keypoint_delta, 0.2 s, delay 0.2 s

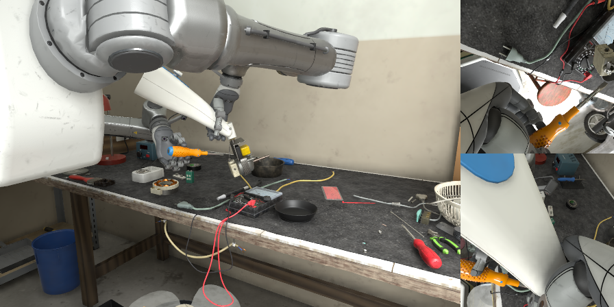R -42 166 979, -7 89 -46, -30 42 86, 3, tips 18 43 130, 25 66 133, 6 59 131, -11 66 129. L -132 205 940, 51 -9 -85, 2 -99 12, 22, tips 15 -30 134, 25 -67 135, 6 -69 135, -11 -68 131. Camera 389, 0 22 98, 100 1 0

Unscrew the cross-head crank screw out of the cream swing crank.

R499496499501504507504500499t491523490i499490498m500497499r500493498 L514505507499514499500485503t501462484i497521492m499512496r500506498
